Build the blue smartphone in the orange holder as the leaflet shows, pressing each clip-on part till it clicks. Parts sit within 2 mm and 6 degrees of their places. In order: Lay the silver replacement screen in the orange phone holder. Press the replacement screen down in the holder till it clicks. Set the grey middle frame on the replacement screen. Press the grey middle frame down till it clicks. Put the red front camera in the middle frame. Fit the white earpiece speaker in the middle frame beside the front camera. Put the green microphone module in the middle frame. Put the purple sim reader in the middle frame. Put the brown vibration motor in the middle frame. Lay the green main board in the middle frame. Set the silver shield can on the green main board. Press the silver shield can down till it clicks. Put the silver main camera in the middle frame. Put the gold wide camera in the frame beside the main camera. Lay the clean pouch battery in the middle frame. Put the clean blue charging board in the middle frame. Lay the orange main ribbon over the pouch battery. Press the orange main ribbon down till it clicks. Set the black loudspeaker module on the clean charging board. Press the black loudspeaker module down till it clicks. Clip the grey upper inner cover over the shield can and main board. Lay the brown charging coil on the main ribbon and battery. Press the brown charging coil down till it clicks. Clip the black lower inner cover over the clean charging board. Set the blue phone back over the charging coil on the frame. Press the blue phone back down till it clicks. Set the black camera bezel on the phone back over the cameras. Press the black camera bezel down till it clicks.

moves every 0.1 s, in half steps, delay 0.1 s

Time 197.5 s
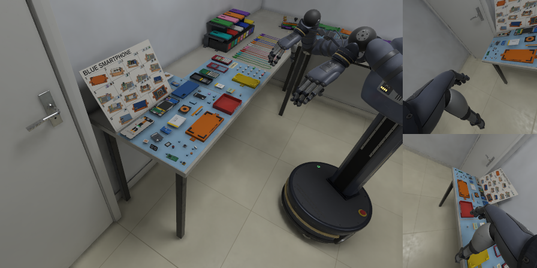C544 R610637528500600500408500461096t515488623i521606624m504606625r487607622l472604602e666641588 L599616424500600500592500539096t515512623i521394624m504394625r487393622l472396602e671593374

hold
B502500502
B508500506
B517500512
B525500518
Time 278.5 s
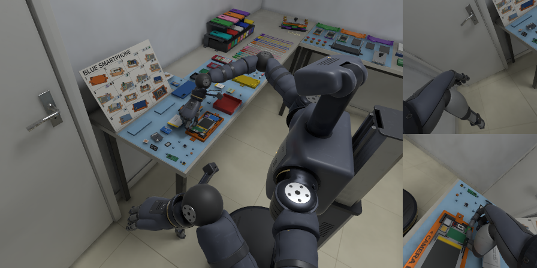C544 R501693459504600497442500418001t517535607i519557608m507544566r490542558l478541553e581631513 L483645318500600500593500462096t515512623i521394624m504394625r487393622l472396602e547635253

hold
hold
R502502500
R502504502500498500500
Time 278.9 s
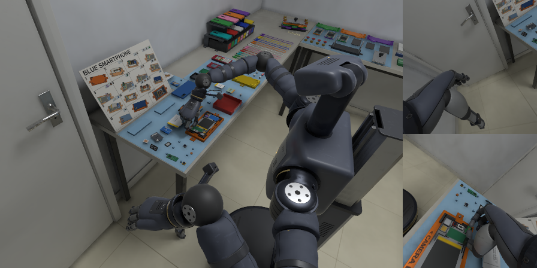C544 R501693459504600497442500418001t518535606i518558608m507544566r490542558l478541553e581631513 L483645318500600500593500462096t515512623i521394624m504394625r487393622l472396602e547635253

R500506502
R500506502
R500506500
R500506500
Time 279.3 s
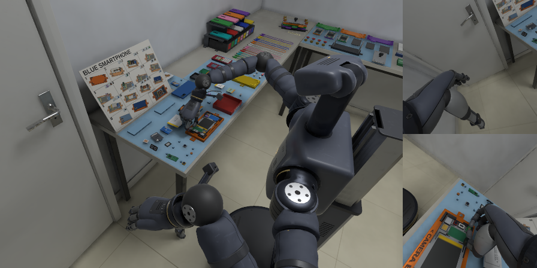C544 R501694459504600497443500418001t518535606i518558608m507544566r490542558l478541553e581632514 L483645318500600500593500462096t515512623i521394624m504394625r487393622l472396602e547635253

hold
R500504500
Re498494498
hold
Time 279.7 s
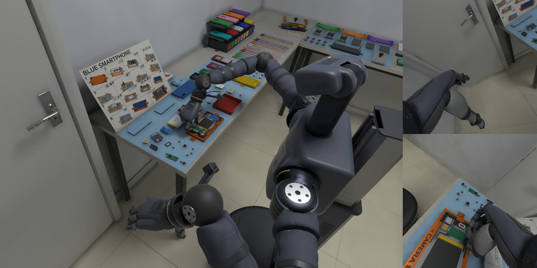C544 R501694459504600497443500418001t518534606i518557608m507544566r490542558l478541553e581632514 L483645318500600500593500462096t515512623i521394624m504394625r487393622l472396602e547635253

hold
hold
R500500500t500503499i500498499
Rt500501500i500499500
R500498500t500499500i500501500
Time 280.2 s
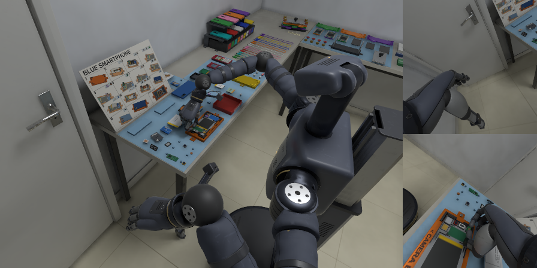C544 R501694459504600497443500418001t518534606i518557608m507544566r490542558l478541553e581632513 L483645318500600500593500462096t515512623i521394624m504394625r487393622l472396602e547635253

R500494500t500498500i500502500
R500492500t500497500i500503500
R500492500t500499500i500503500m500500503r500500502l500500502
R500490500m500500506r500498503l500500503
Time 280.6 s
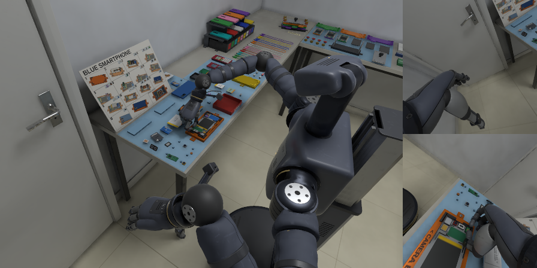C544 R501693459504600497443500418004t518533606i518559608m507544566r490542558l478541553e581631513 L483645318500600500593500462096t515512623i521394624m504394625r487393622l472396602e547635253

R500488500m500500506r500497504l500498505
R500490500m500500505r500498503l501498503
R500494500r500500502l501499503
Rr500500502
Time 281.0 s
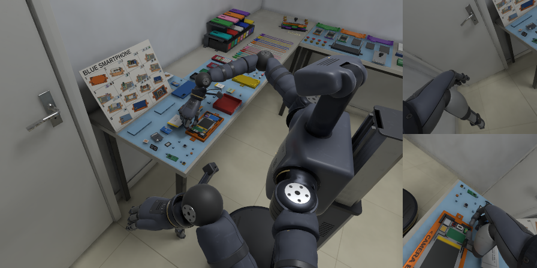C544 R501691459504600497443500418005t518533606i518561608m507544572r490539563l478539558e581630513 L483645318500600500593500462096t515512623i521394624m504394625r487393622l472396602e547635253

Rr500500502
Rr500500502
Rr500501501
Rr500501501
Re500518502
Re505538505
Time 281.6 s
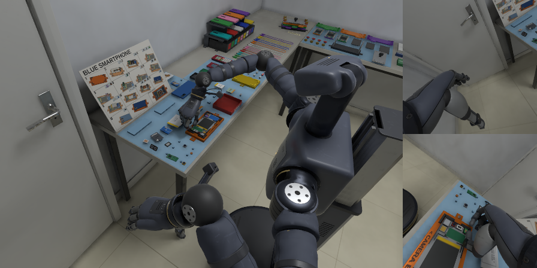C544 R501691459504600497443500418005t518533606i518561608m507544574r490540566l479539559e581630513 L483645318500600500593500462096t515512623i521394624m504394625r487393622l472396602e547635253

Re505546505
Re503544504
Re502546500 Le494506501
Re500548498
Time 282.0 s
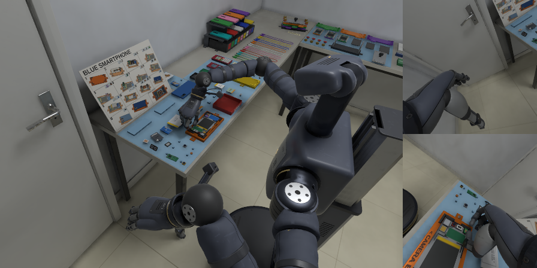C544 R501691459504600497443500418005t518533606i518561608m507544574r490540566l479539559e582639514 L483645319500600500593500462096t515512623i521394624m504394625r487393622l472396602e547635253

Re502544498
R502500500e499548494 Le506498499
Re501550494
R500500500e499544492
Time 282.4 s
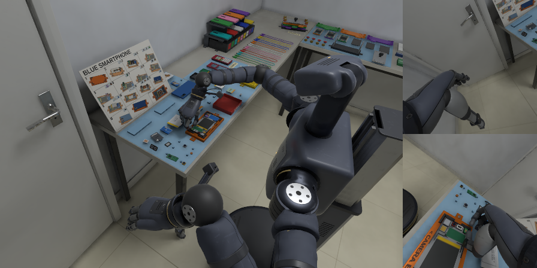C544 R501691459504600497443500418005t518533606i518561608m507544574r490540566l479539559e582650514 L483645318500600500593500462096t515512623i521394624m504394625r487393622l472396602e547636253

Re497526494
hold
hold
hold
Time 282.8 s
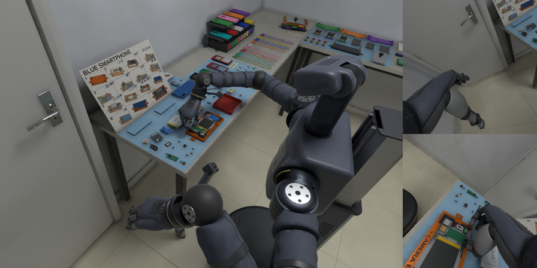C544 R501691459504600497443500418005t518533606i518561608m507544574r490540566l479539559e582656512 L483645318500600500593500462096t515512623i521394624m504394625r487393622l472396602e547636253

hold
R504500512500504500500t499497500i499503500
R508500527500510500500
R516500550500520500500
R521498572500530500500
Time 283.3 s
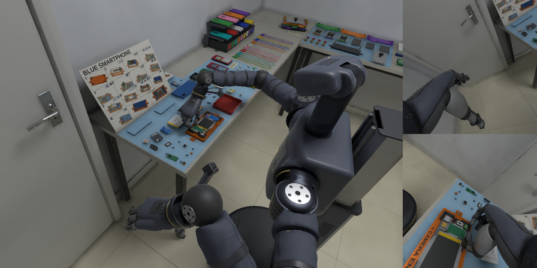C544 R502691463504600497439500421009t517530606i518564608m507544574r490540566l479539559e584655513 L483645318500600500593500462096t515512623i521394624m504394625r487393622l472396602e547636253

R529498595502538500500
R534500614502546500500
R538500630502552502500e591474514
R542500641502556502500e590472508
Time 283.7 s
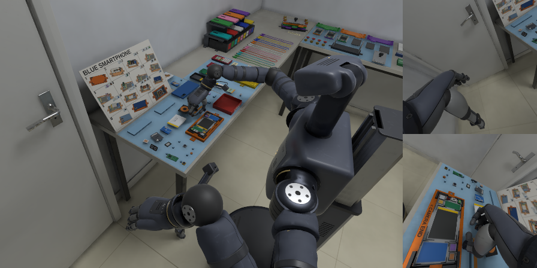C544 R508691485503600497417501444009t517530606i518564608m507544574r490540566l479539559e599653517 L483645318500600500593500462096t515512623i521394624m504394625r487393622l472396602e547636253

R544500645502558502500e583472503
R542502643504558499500
R539500634504554499500
R535500622502548502500
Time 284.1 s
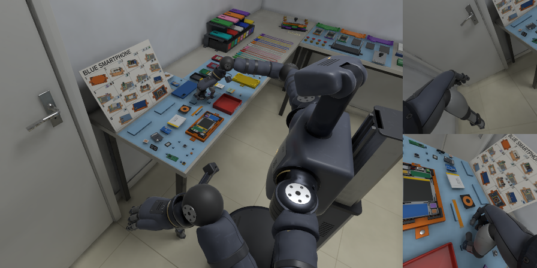C544 R517691517501600498401501484009t517530606i518564608m507544574r490540566l479539559e617647519 L483645318500600500593500462096t515512623i521394624m504394625r487393622l472396602e547636253

R530506603502540502500
R525514581502532500500
R516524554502522500500
R509528533502514500500
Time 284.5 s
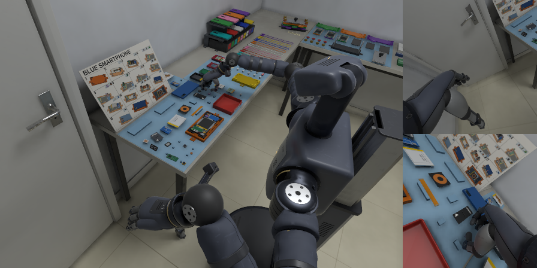C544 R523693538500600499401500512009t517530606i518564608m507544574r490540566l479539559e624646518 L483645319500600500593500462096t515512623i521394624m504394625r487393622l472396602e547636253

R504524516
R501518504502502500500
R500510498
R500506498
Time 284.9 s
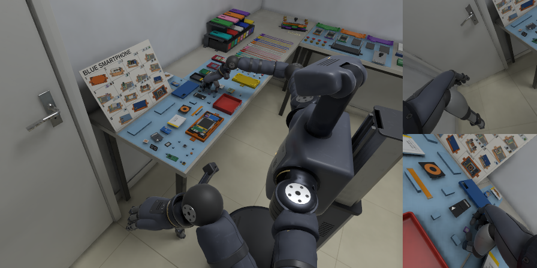C544 R524698541500600500401500517009t517530606i518564608m507544574r490540566l479539559e624646518 L483645319500600500593500462096t515512623i521394624m504394625r487393622l472396602e547636253

hold
hold
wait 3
R500504500
R500508500
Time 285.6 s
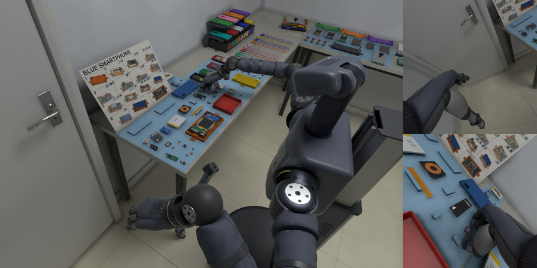C544 R524698541500600500401500517009t517530606i518564608m507544574r490540566l479539559e624646518 L483645318500600500593500462096t515512623i521394624m504394625r487393622l472396602e547636253

R500508500
R500504500
R500502500
hold
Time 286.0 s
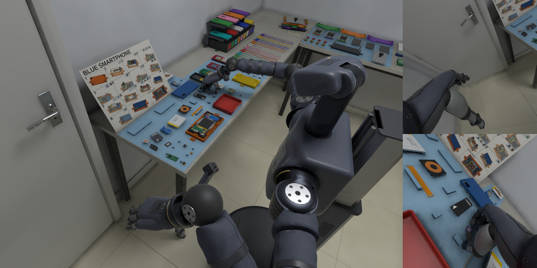C544 R523700541500600500401500517009t517530606i518564608m507544574r490540566l479539559e624647518 L483645318500600500593500462096t515512623i521394624m504394625r487393622l472396602e547636253

hold
Rt501505500i501495500
hold
Rt500504500i500495500
Rt500502500i500495500
Rt500498500i500499500
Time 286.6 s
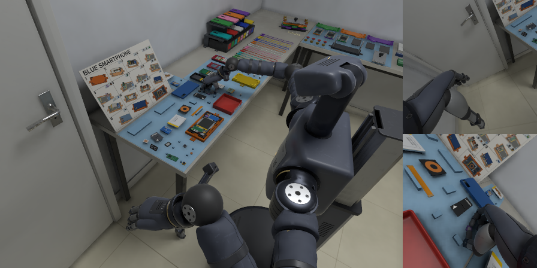C544 R523700541500600500401500517003t518534606i518559608m507544574r490540566l479539559e624647518 L483645318500600500593500462096t515512623i521394624m504394625r487393622l472396602e547636253

Rt500500499i500498498m500500499r500500499l500500499
Rt500501498i500498498m500500497r500500497l500500497
Rt500503499i501496499
Rm500500497r500500497
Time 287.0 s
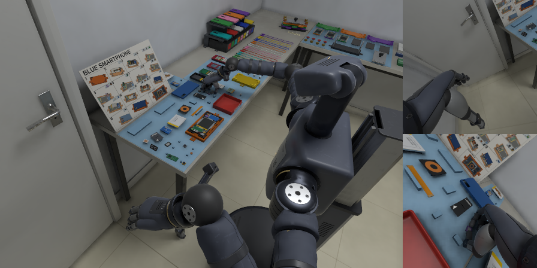C544 R523700541500600500401500517003t518533606i518558607m507544573r490540565l479539558e624647518 L483645319500600500593500462096t515512623i521394624m504394625r487393622l472396602e547636253

Rm500500497r500500497l500500498
Ri500496498m500500497l500501498
Rm500500497r500500497l500501498
hold
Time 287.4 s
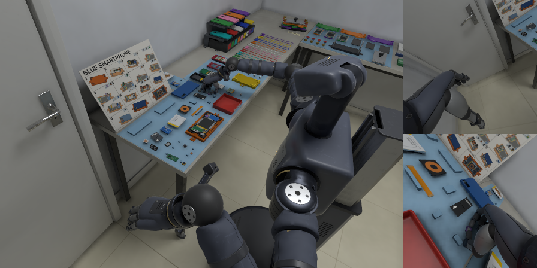C544 R523700541500600500401500517003t518533607i519558608m507544569r491540561l479540555e624647518 L483645318500600500593500462096t515512623i521394624m504394625r487393622l472396602e547636253

Rm500501498r499501498l500501498
hold
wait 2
R500498500
R500490500
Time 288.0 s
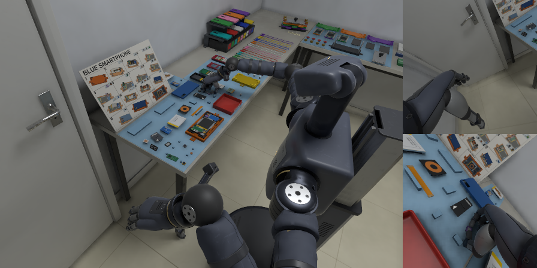C544 R523700541500600500401500517003t518533607i518558608m507545566r490541558l478541553e624647518 L483645318500600500593500462096t515512623i521394624m504394625r487393622l472396602e547636253

R500480500
R499470494500494500500
R499460480500486500500
R495464456498474500500
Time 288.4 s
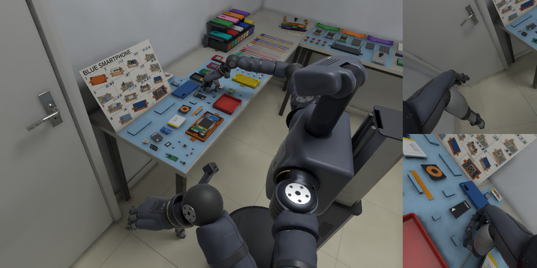C544 R523695540500600500401500514003t518533607i518558608m507545566r490541558l478541553e624646518 L483645319500600500593500462096t515512623i521394624m504394625r487393622l472396602e547636253

R491478431498460500500
R487490405498444498500
R486496385498432498500
R487500373496426499500e462510504
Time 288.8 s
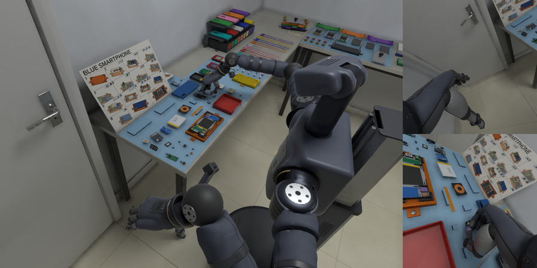C544 R522690522501600499402501479003t518533607i518558608m507545566r490541558l478541553e623646518 L483645319500600500593500462096t515512623i521394624m504394625r487393622l472396602e547636253

R486500371496424499500e448512504
R487502378496428499500e444516503
R488504395496436499500
R490506419498450498500
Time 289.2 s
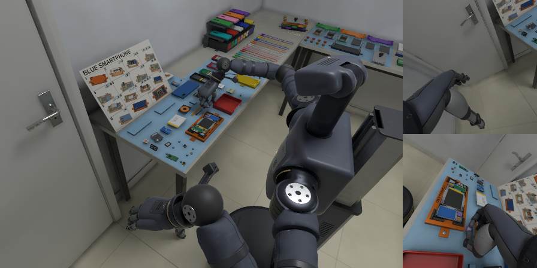C544 R519691495503600498427501431003t518533607i518558608m507545566r490541558l478541553e613649519 L483645318500600500593500462096t515512623i521394624m504394625r487393622l472396602e547635253

R494508448498468500500
R498508472498484500500
hold
R500504498
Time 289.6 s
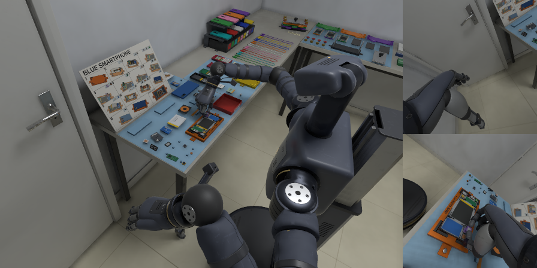C544 R518692485503600497444500417003t518533607i518558608m507545566r490541558l478541553e605652518 L483645318500600500593500462096t515512623i521394624m504394625r487393622l472396602e547635253

hold
hold
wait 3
R500502502500494500500
R500502502500492500500
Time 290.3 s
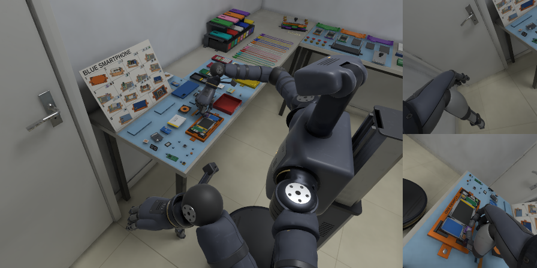C544 R518692485503600497444500417003t518533607i518558608m507545566r490541558l478541553e605652518 L483645318500600500593500462096t515512623i521394624m504394625r487393622l472396602e547635253

R500504500500494500500
R500506498
R500508498
R500508500
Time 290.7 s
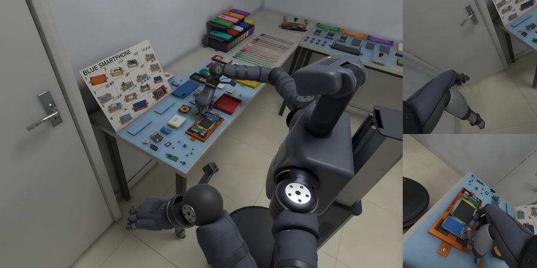C544 R518694485503600498447500415003t518533607i518558608m507545566r490541558l478541553e604653518 L483645318500600500593500462096t515512623i521394624m504394625r487393622l472396602e547635253

hold
R500502500
R500502500
hold
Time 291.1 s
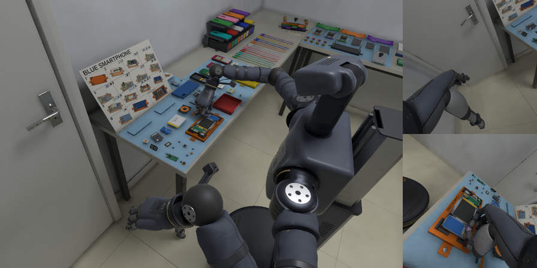C544 R518695485504600498447500415003t518533607i518558608m507545566r490541558l478541553e604653518 L483645318500600500593500462096t515512623i521394624m504394625r487393622l472396602e547635253

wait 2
Rt500502499i500498499r500501500
Rt500500499i500499500r500500499
R500496500t500498500i500502500r500499500
R500494500t500497500i500503500r500499500
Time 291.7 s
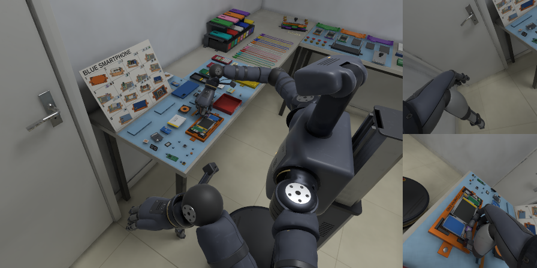C544 R518695485504600498447500415003t518533606i518558608m507545566r490541558l478541553e604653518 L483645318500600500593500462096t515512623i521394624m504394625r487393622l472396602e547635253

R500492500i499505500m500500501r500500501l500500501
R500492500t500499500m500499504r500500502l500499503
R500490500t500501500m500499505r500501504l500499504
R500488500m500500505r500501504l500500503
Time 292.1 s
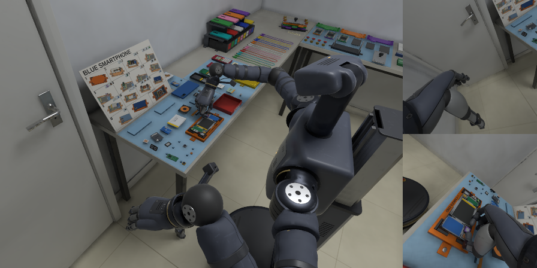C544 R518693485503600498447500415008t518530607i518563608m507544568r490540560l478541555e604653518 L483645318500600500593500462096t515512623i521394624m504394625r487393622l472396602e547635253

R500490500i500500499m499500504r500500504l500500502
Rm499500503r500500502l500500502
R502498500r500500502
Rm500500501r500500502l501500501
Rl501499501
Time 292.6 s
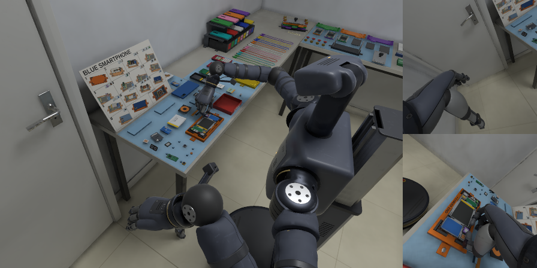C544 R518691485504600498447500415007t518531607i518563608m506544573r490541564l478540558e604652518 L483645318500600500593500462096t515512623i521394624m504394625r487393622l472396602e547635253

Rm500500501r500499501
R500498498500502498500t500499500
R497494492498508498500
R495490483496516501500
R491490467492530501500
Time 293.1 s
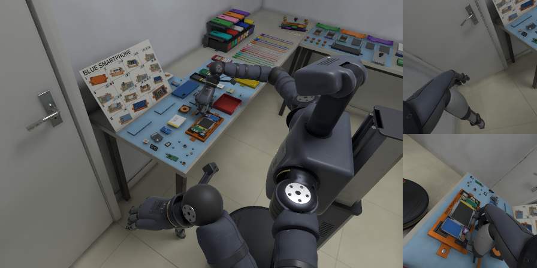C544 R518691485504600497445500417007t518531607i518563608m506543574r490540566l479539559e604652518 L483645319500600500593500462096t515512623i521394624m504394625r487393622l472396602e547635253

R485494452488546500500
R480498436484560498500
R479502426482568499500e510494500
R479502426482570499500
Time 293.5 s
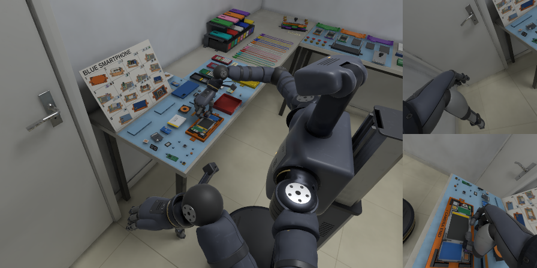C544 R515689474502599487421494439008t518531607i518563608m506543574r490540566l479539559e607652518 L483645319500600500593500462096t515512623i521394624m504394625r487393622l472396602e547635253

R481498430482566501500
R481500430482562501500
R481502430482564499500
R479502430482566499500e435544484
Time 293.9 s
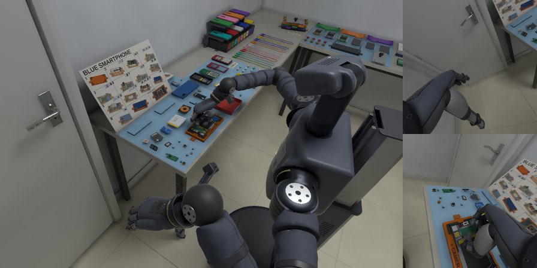C544 R510689458493597475402489485008t518531607i518563608m506543574r490540566l479539559e605653518 L483645318500600500593500462096t515512623i521394624m504394625r487393622l472396602e547635253

R477500429482568499500
R476500423482574499500
R475500417482578499500
R478506422482572501500
